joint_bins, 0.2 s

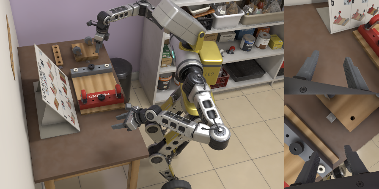R joints 86 58 -81 98 -97 90 58, 487 -293 946, 14 0 -99, -30 -95 -4, 50. L joints 103 103 -110 137 -114 37 22, 403 305 969, 73 -30 -61, -37 -93 0, 50. Torso joints 377. Base. Camera 475 1341 2169, -12 -71 -70, -99 9 8

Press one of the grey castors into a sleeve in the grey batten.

124 139 130 108 128 118 67 117 128 128 128 128 128 128 128 115 128 128 128 128
